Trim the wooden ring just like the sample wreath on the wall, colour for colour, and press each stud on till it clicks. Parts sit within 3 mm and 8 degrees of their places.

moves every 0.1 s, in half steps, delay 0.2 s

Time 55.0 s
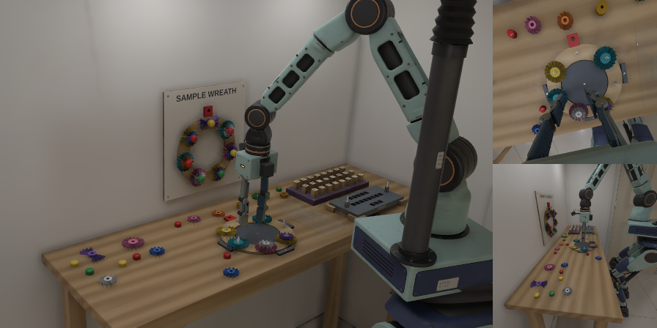C521 R509657583497600503576500565050e567524558

R445500584505500505500
R446502580505500505500
R450514577
R458526566
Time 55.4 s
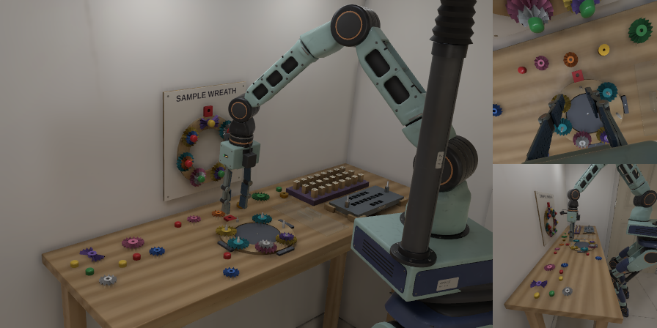C521 R497657602494600506576500565051e561533566

R470528546
R481524527
R492514513
hold
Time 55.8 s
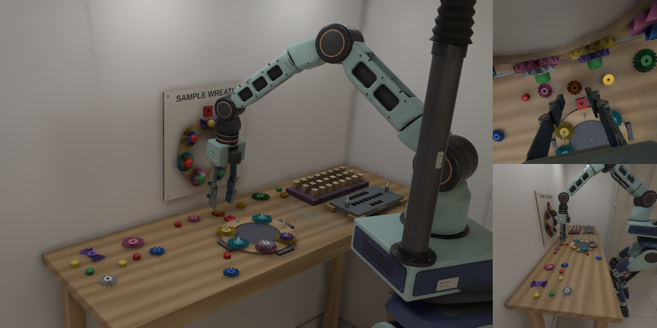C521 R489662614494600507576500565051e556544573

hold
hold
hold
R498510500
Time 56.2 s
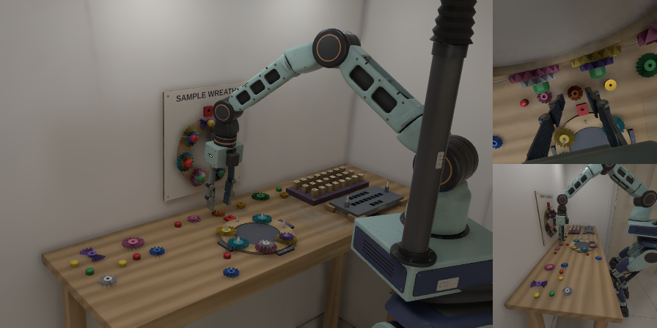C521 R489663615494600508576500565051e556544573

R500522500
R500528500
R500528500
R498516500
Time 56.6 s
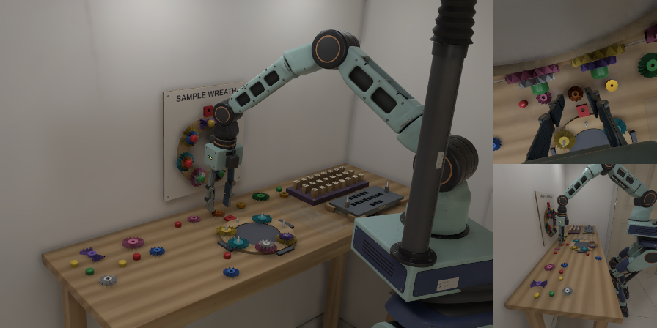C521 R489666615494599508576500565051e555546574

R500506500
hold
R502500500500500500483
R500500500
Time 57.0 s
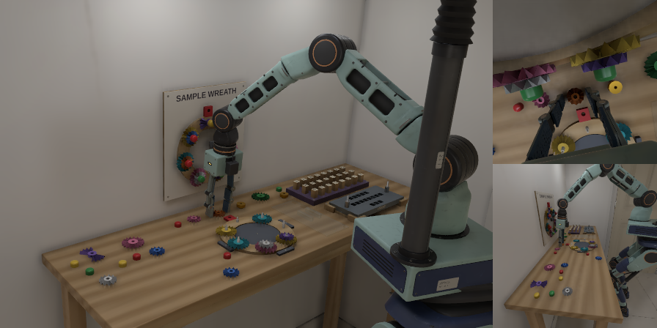C521 R489669615493599508576500565051e554547574

hold
hold
R500496498
R503478496
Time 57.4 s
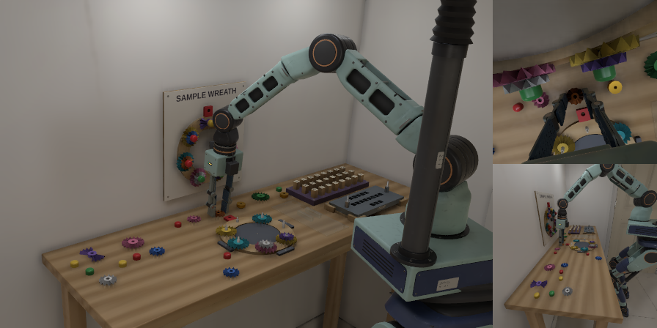C521 R489669615493599508576500565037e554547574

R503456492500500500495
R510448477
R515454458
R522466433
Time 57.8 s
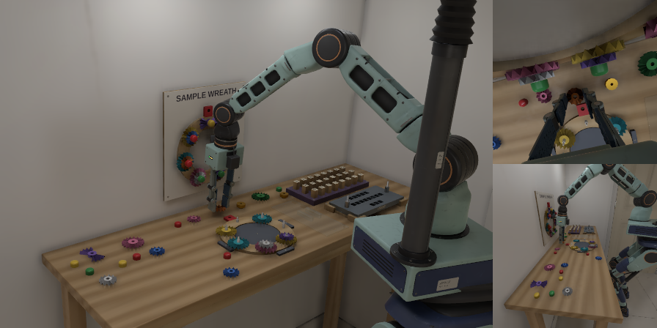C521 R490661613493599508576500565037e557541571

R527480413
R531490404
R531498404
R530500408
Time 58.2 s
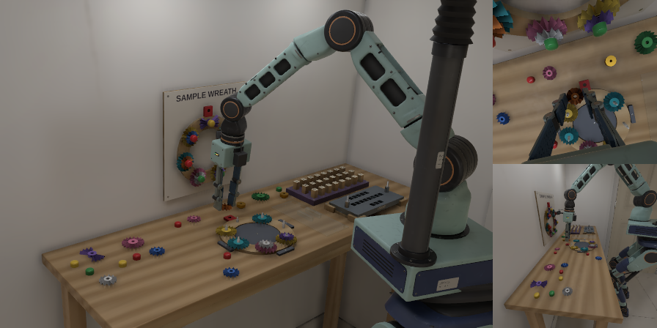C521 R495656595493599508576500565037e561530561

R528502407
R525504413
R523508427
R517510450
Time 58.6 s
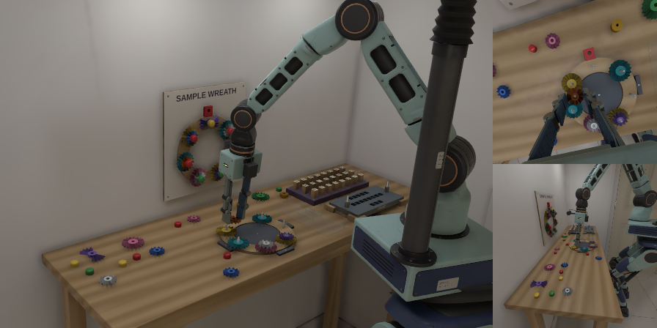C521 R501657576493599508576500565037e564523551

R509510471
R504506487
hold
R500500500
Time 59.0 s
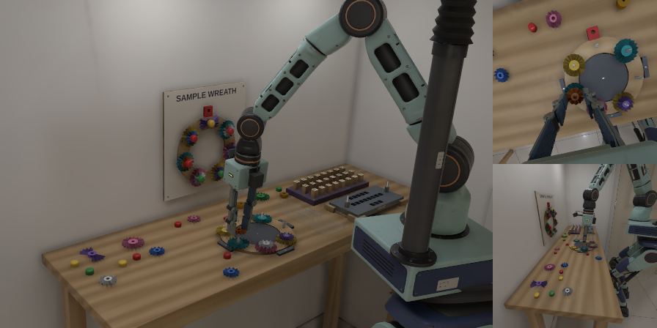C521 R504659568493599508576500565037e564522547

hold
R500502500
R500506500
R500514500
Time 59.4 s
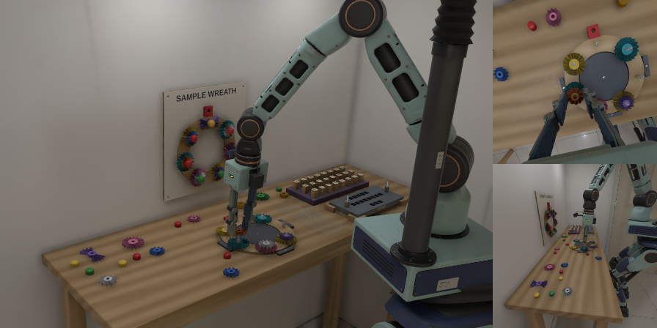C521 R504659568493599507576500565037e564522547

R498518500
R500520500
R500518500
R500518500
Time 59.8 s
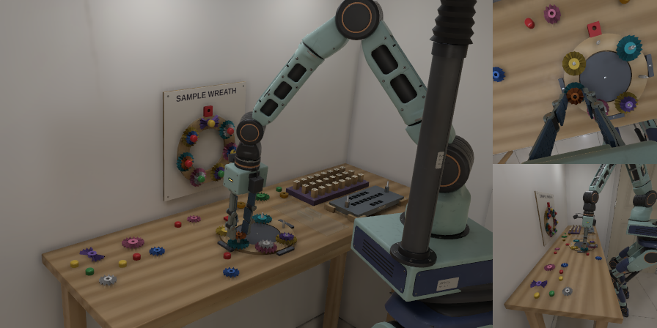C521 R503662568493599507576500565037e561524548

R500514500
hold
hold
R500500500
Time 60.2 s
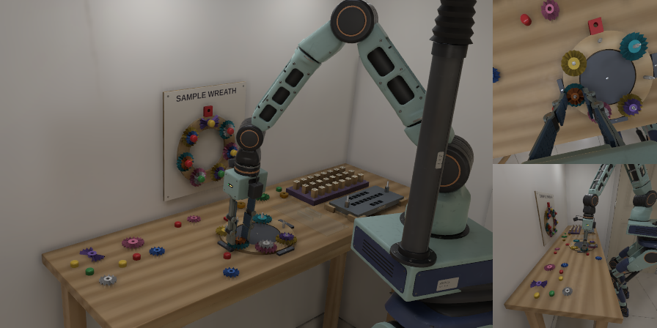C521 R504665568493599507576500565037e560525549

hold
hold
R500500500500500500510
hold
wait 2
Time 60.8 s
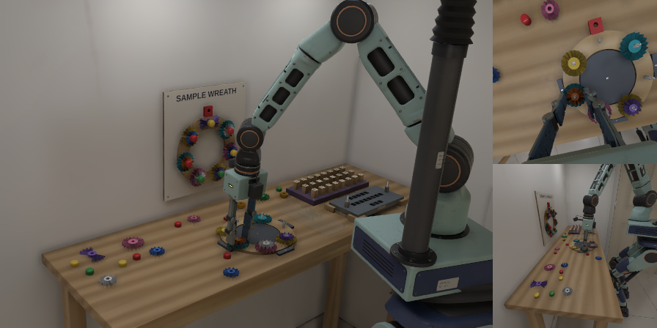C521 R504665568493599507576500565047e560525549

R500492500
R500478498
R491468494
R471468491
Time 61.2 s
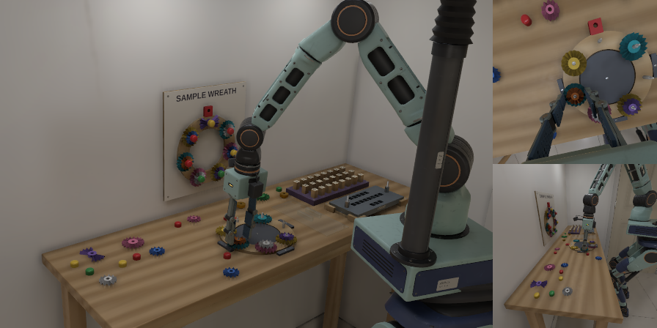C521 R504663568493599508576500565047e561524548

R442474486
R416484481498500498500
R398492478497500495503
R392498479497500495500
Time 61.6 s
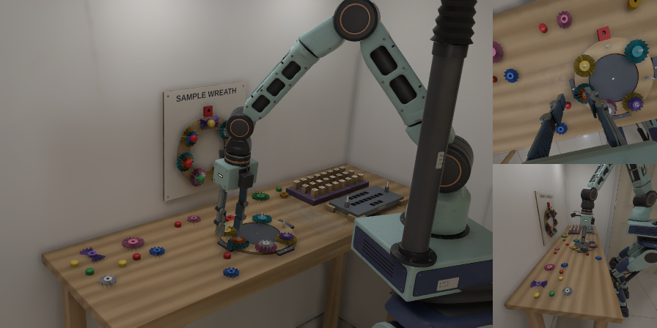C521 R492657565494600507576500565047e558526546

R392500477494500497500
R390500477494500499500
R398508480496500497500
R408520482496500497500
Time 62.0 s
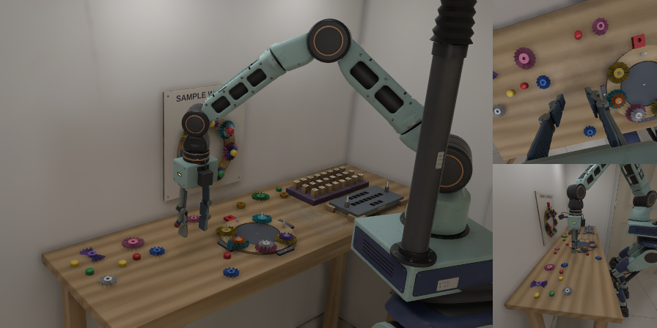C521 R469657560498600503576500565050e544540547

R429528488496500499500
R450528493496500501500
R472520495498500502500
R488510498
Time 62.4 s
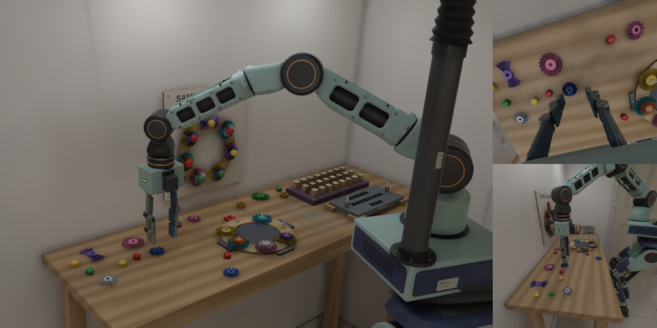C521 R453662557501600500576499565050e533558546

hold
hold
hold
R500510502
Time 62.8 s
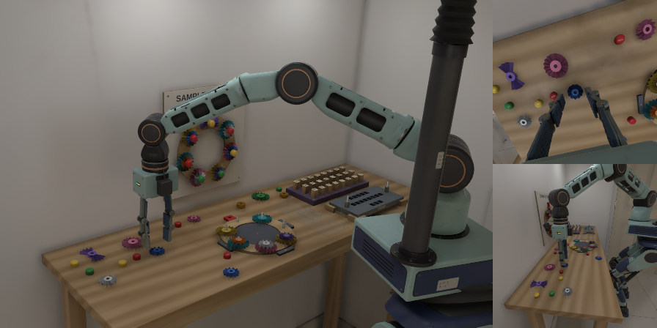C521 R452663557500600500576500565050e532559546

R500522502
R500528500
R500524500
R500516500
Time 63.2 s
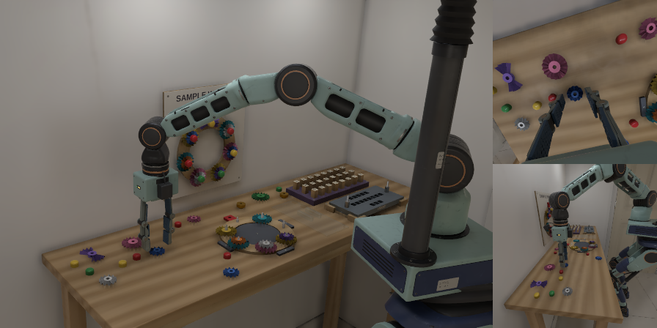C521 R452667557500600500576500565050e531561546

R500508500
hold
hold
R500500500500500500484
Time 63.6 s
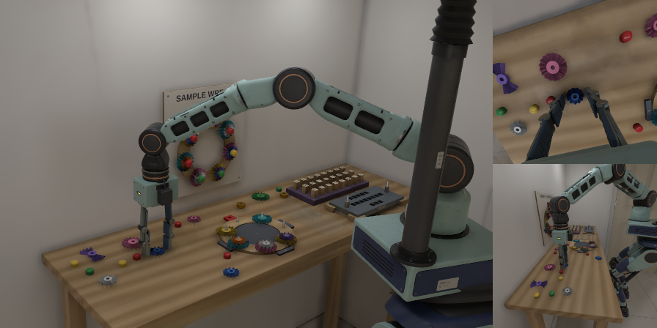C521 R452669557500600500576500565050e531562546

hold
hold
hold
R500496500
R500476500
